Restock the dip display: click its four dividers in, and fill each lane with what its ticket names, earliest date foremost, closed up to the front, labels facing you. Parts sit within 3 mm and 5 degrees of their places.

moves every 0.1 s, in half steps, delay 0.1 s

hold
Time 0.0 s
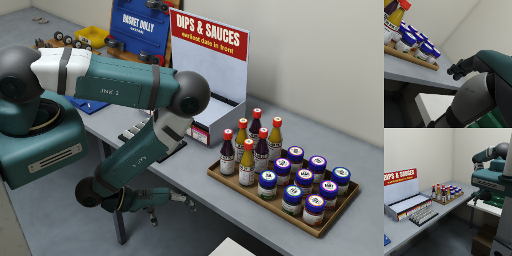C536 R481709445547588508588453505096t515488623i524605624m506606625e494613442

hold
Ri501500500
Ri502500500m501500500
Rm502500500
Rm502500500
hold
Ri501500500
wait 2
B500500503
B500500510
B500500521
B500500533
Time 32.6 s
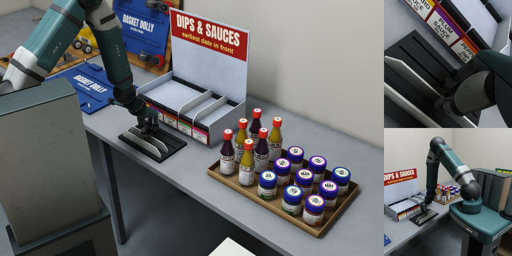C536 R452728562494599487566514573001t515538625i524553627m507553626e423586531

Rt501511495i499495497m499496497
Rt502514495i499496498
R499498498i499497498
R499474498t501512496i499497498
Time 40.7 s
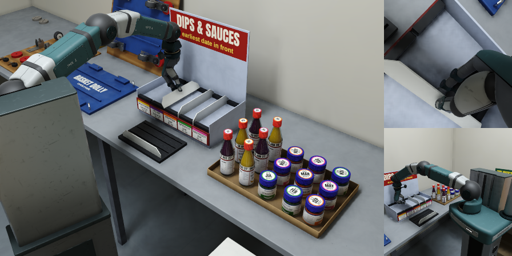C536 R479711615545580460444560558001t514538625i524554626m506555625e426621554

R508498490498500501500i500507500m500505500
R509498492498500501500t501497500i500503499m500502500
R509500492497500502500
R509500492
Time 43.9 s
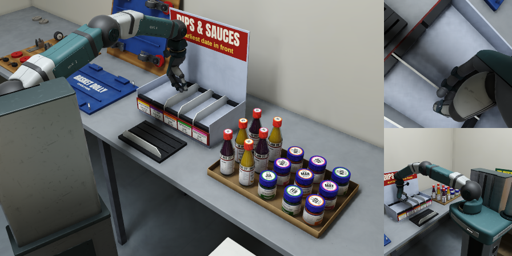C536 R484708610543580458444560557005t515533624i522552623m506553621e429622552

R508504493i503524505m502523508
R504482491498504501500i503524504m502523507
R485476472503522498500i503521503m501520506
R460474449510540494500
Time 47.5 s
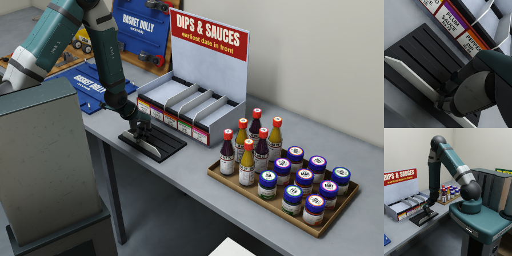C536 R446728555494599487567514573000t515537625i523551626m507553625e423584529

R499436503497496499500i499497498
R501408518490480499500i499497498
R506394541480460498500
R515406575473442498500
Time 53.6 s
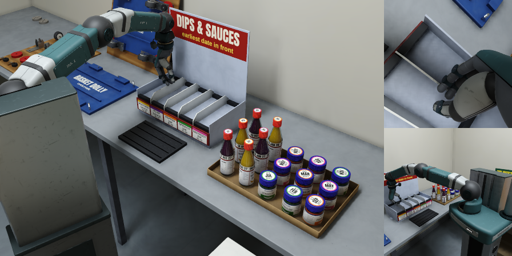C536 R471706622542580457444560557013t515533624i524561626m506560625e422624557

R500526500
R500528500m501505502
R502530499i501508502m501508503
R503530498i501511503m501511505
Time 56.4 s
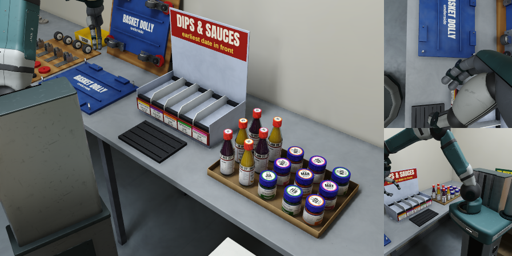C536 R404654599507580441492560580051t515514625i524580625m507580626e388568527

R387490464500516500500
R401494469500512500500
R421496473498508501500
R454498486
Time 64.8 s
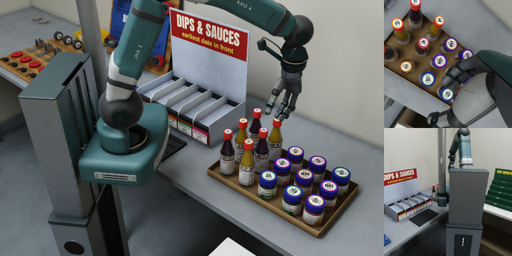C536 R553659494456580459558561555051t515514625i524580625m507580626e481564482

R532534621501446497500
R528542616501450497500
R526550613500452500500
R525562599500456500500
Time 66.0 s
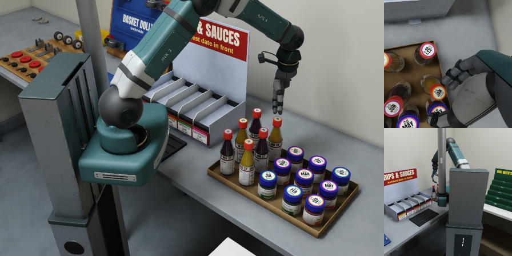C536 R564685535492580440511560579051t515514625i524580625m507580626e502582506

R500560500500502500500
R501564502
R501548502
R499524498
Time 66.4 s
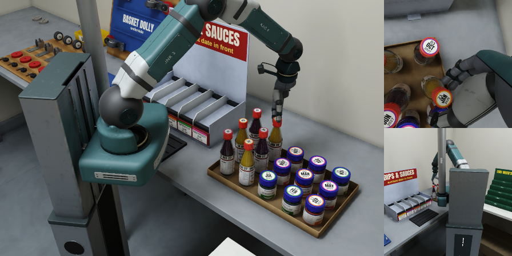C536 R565696535491580440511560579051t515514625i524580625m507580626e505586508

hold
hold
hold
R500500500t500503500i500495500m500494500
hold
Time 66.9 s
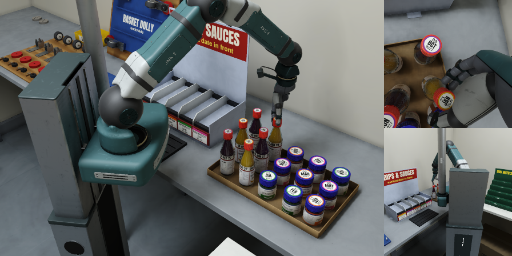C536 R564698535491580440511560579050t515514625i524579625m507580626e506587508

Rt500503500i500495500m500494500
Rt500504500i500495500m500494500
Rt500504500i500495500m500494500
Rt500504500i500495500m500494500
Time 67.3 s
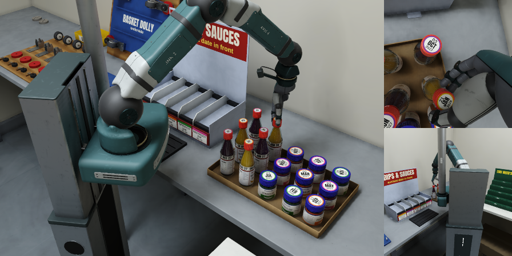C536 R564698535491580440511560579039t515518625i524572625m507571626e506587508

Rt500500499i500495500m500499499
Ri500495500
Ri500495500
Rt500501500i499500500
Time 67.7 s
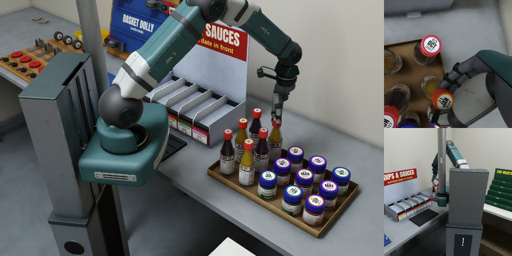C536 R564698535491580440511560579035t515518624i524567626m507570625e506587508

Rt500508499i499498499m500497499
Rt501515498i499495498m499494498
R500500500t501515498i499493498m499493498
R499500503t501511499i499494499m500494499
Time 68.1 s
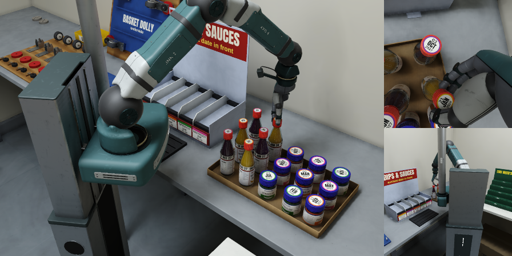C536 R565698535491580440512560579032t515521624i524567625m506570625e506587508

R501500506500498500500t501511498i499493498m500494498
R503500512t501513497i499493498m500493498
R501500518500496500500t501515497i499493498
R501500518
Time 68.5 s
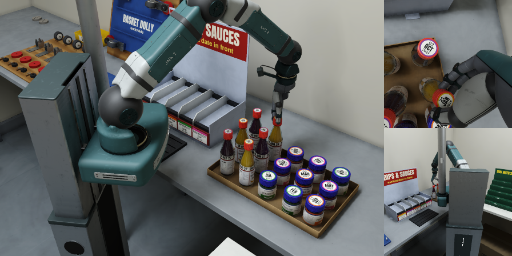C536 R565697537492580441511560579029t516522624i524565625m506567624e506587509

R501498518500496500500t501515497i499492498m500493499
R502492515t500514497i499491498
R501484509t500508499i499493499m500494499
R500474504i499492498m500493497
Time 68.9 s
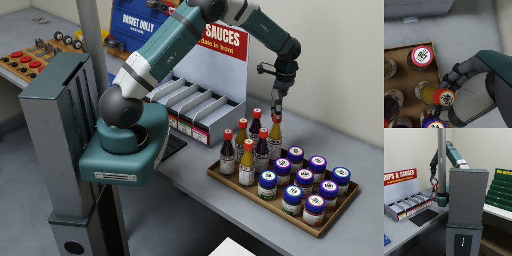C536 R565696540494580440509560580025t515526624i524565625m506567625e506588510

R500464500500506500500t501509498i499491497
R500456496502522496500t501512497i498490497m500493497
R497456488506538491500m500493497
R493462476509556488500t501513497
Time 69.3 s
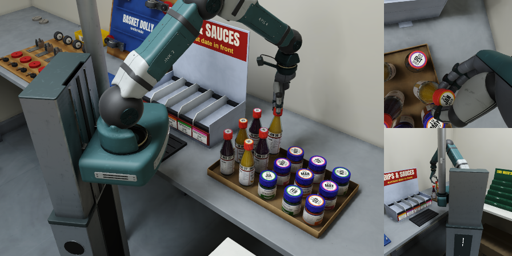C536 R565689540489581442519559579025t515526624i524564625m506566625e504585509

R490470468512568488500t501512497
R488476465513568487500
R488484465514562489500
R490490471511552491500
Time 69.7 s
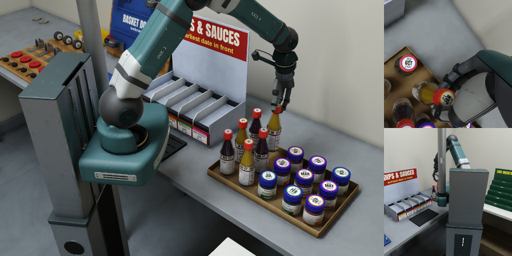C536 R562684534473587460559548565024t515526624i524565625m506566625e497576502

R493494476510538494500
R495496484507524496500
R497496490503514498500
hold
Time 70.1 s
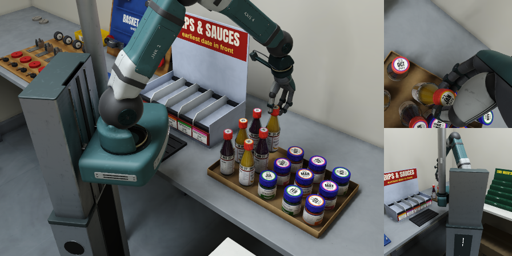C536 R561683531468591473576541551024t515526624i524565625m506566625e492572497

hold
hold
R505514504
R509530506
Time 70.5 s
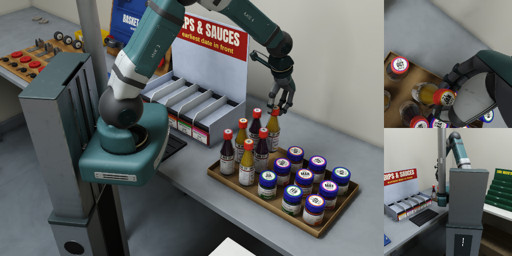C536 R561683530468591474576541550024t515526624i524564625m506566625e492572497

R513538511498498501500
R517536513
R514534512500498500500
R511530510500498500500
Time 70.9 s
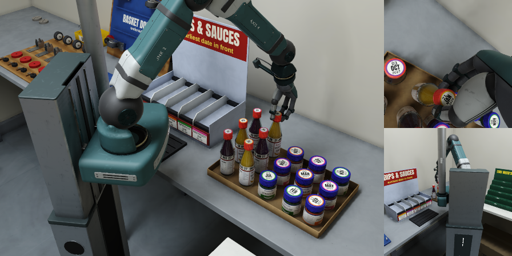C536 R564691533467591473575542550024t515526624i524564625m506566625e497576499

R509522506
R504514502
R500510500
R498506501
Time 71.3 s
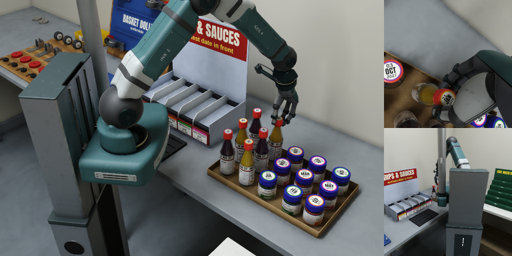C536 R565696534467590473575542551024t515526624i524564625m506566625e501580501

hold
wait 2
R500494500
R500490500
hold
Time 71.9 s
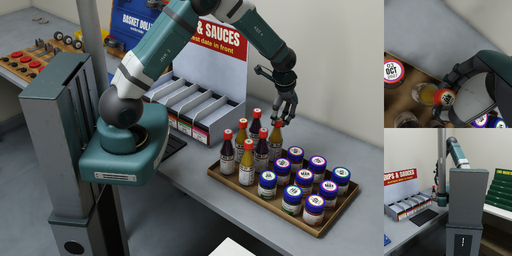C536 R565697534467591473575542551024t515526624i524564625m506566624e501580502

R500496500501500497500
hold
R498500501
R498502501
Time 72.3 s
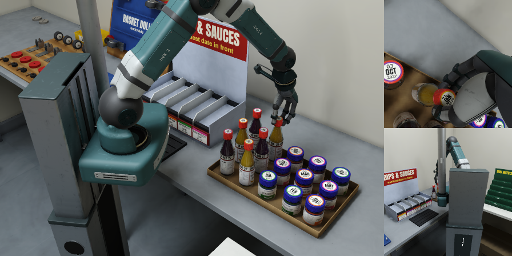C536 R565696534469591473575541551024t515526624i524564625m506566624e501579501

R500504500
hold
hold
hold
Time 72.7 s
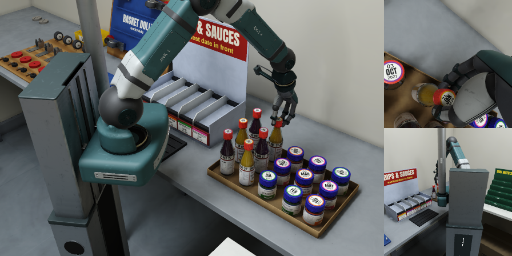C536 R565697534468591473575541551024t515526624i524564625m506566624e501580502

R497500499t501506499i499495499m500497499
Rt500499500i500499500m500499500
Rt500498500i500502500m500502500
Rt500496500i500504500m500504500
Rt500493500i500511500m500509500
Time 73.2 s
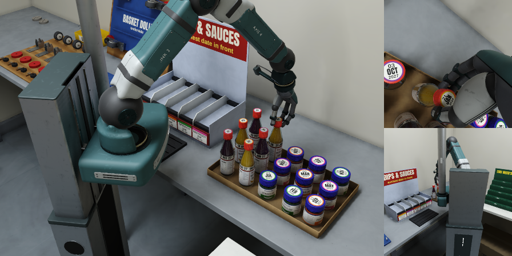C536 R565697534469591473575541551028t515524624i524566625m506567625e501580502

Ri500510500
Rt500497501i500506500
hold
R502498499t501500500
R503494501
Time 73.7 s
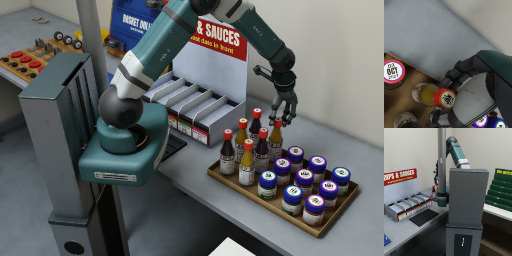C536 R565697534468591473575541551042t514518624i524576625m506575625e501580502

R503490501
R501486502
R501478502
R501468502
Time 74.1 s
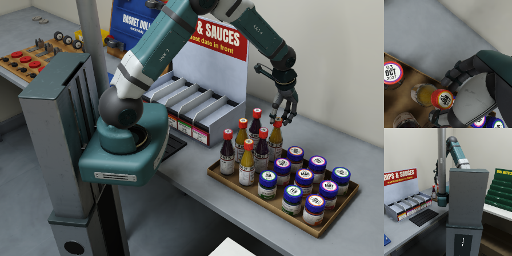C536 R565695534468591473575541551042t515518624i524576625m506576625e500579501

R503456501
R504444502
R518450487498500501500
R546470460497502502500
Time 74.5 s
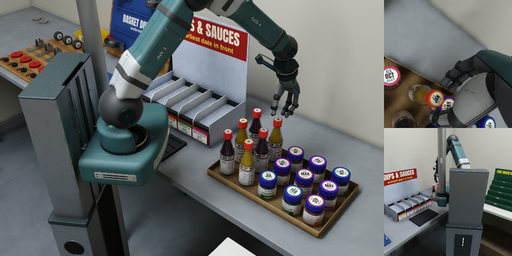C536 R566686535469591473575541551043t515518624i524576625m506576625e497576500

R573492435494504506500
R588510421494504509500
R588524418495504508500
R585534420496502505500
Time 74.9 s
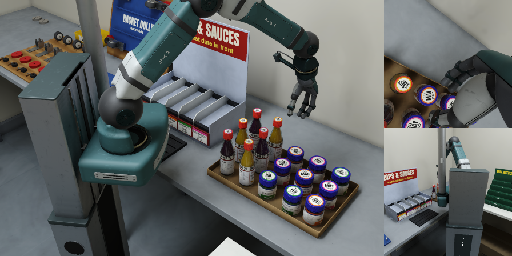C536 R579683523465589471575546548043t515518624i524576625m506576625e505581496

R570544434496498505500
R547554455498496504500
R527546474499496503500
hold
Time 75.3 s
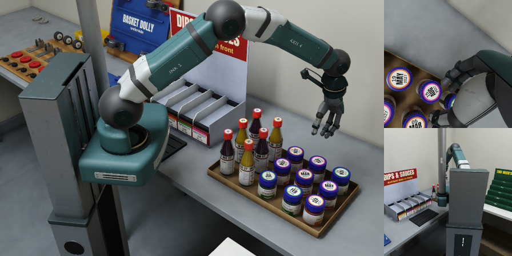C536 R594692509461586468573550547043t515518624i524576625m506576625e517594492

R501504497
hold
R500500500500500500500
hold
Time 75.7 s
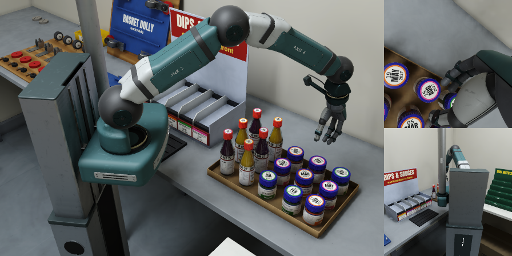C536 R595695508461586467572551547043t515518624i524576625m506576625e519596492

hold
R501540502t500487500i500512500m500513500
R501582502500498500500t500485500i500515500m500515500
R501602502m500512500
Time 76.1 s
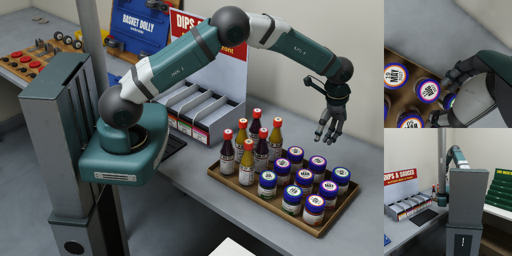C536 R595698508461586467572551547048t515515624i524579626m506579625e520598492

R501596502
R498576501i500501500
R499554498
R500528500
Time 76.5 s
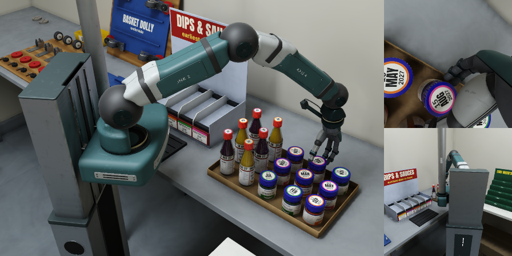C536 R595718509461586467571551548072t515503624i524590625m506590625e526608494

R500510500
hold
hold
Rt500507500i500496500m500495500
hold
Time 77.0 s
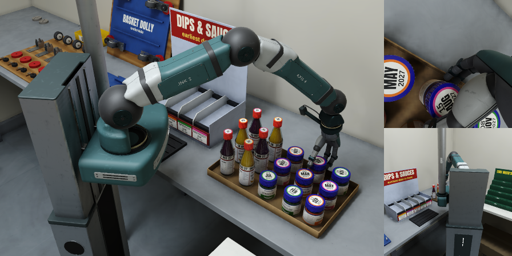C536 R595722509461586467571551548072t515503624i524590626m506590625e527610494

Rt500506500i500496500m500495500
Rt500500501i500496500m500495500
Rt500499500i500496500m500500501
Rt500506500i500499500m500499500
Rt501515499i500498500m500496499
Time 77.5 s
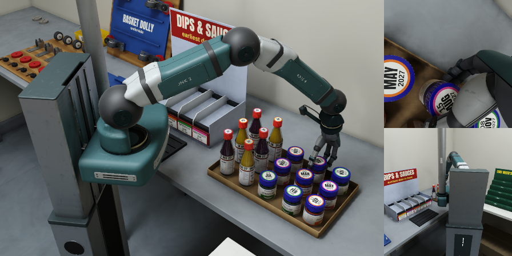C536 R595721509461586467572551548064t515506624i524585626m506585625e526610494

Rt501521499i499494500m500492499
Ri499492500m500491499
R500498500t501519498i499490499m500489498
R501494502
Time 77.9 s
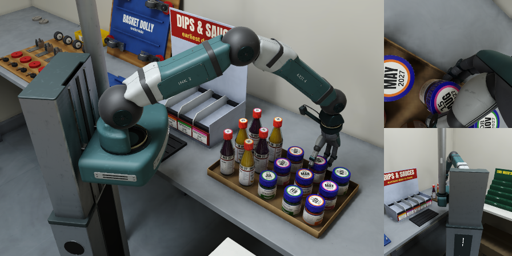C536 R595721509461586467572551548059t516511624i524586626m506585625e526610494

R504488502500498500500
R507478503i499491500
R507474503t500517497i499491499m500487498
R504458502501510502500t500515497i499490499m500488498
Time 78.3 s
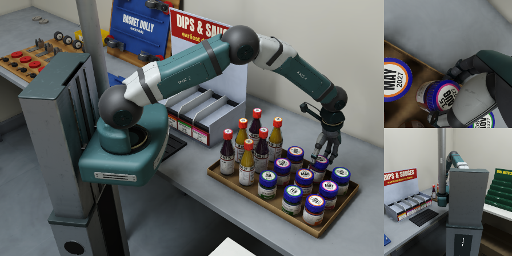C536 R596718509462586467571551549049t516518624i523581625m506582625e526609494

R501434502502526503500
R496410505503548505500
R489394509505568509500
R477388521505578509500
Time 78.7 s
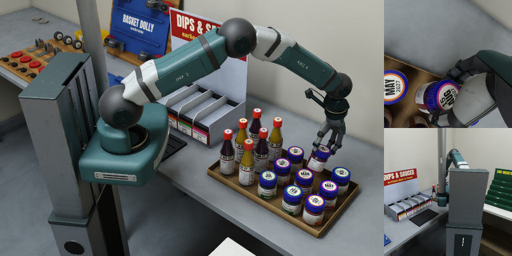C536 R596706510454586476578552535048t515517624i523579625m506581625e523603493

R464392533505578509500
R450402545503576510500
R440414555502572511500
R432428565501570509500
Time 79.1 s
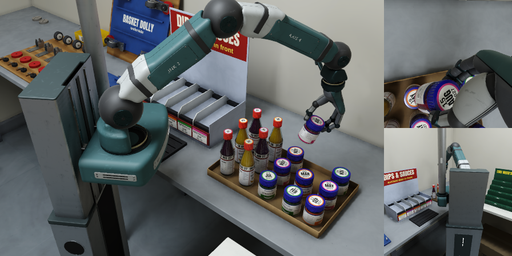C536 R588683518445583509582556490048t515517624i523579625m506581625e514589493

R427440572498566508500
R422450576498564508500
R418460580495562508500
R415470584495560508500
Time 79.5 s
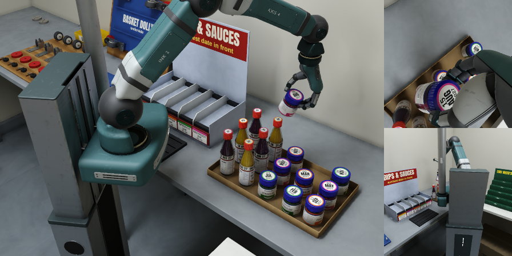C536 R573670534451580536564560452048t515517624i523579625m506581625e501578497

R414480585492558507500
R414488585491556505500
R414498585490554503500
R414508585490552503500
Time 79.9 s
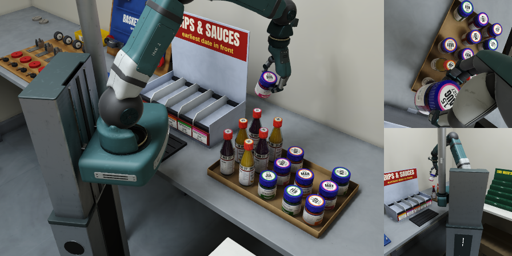C536 R555665553467580550534560428047t515518624i523578625m506580625e489572502

R415518587489552502500
R418532585488552500500
R419546579487552498500
R432558569486550497500
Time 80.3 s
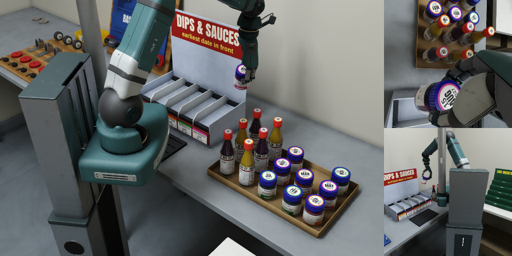C536 R537669572487584553503554416047t515518624i523578625m506580625e483572511

R446568554488550496500
R465570535490544495500
R483560518492538495500
R494542506495526496500
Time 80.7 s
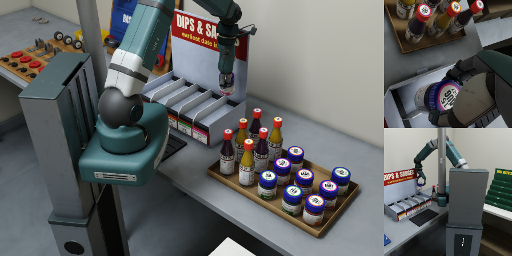C536 R526683584508588546473546415047t515518624i523578625m506580625e481578522

R499518498497512499500t500516497i500494499
R501502497
hold
hold
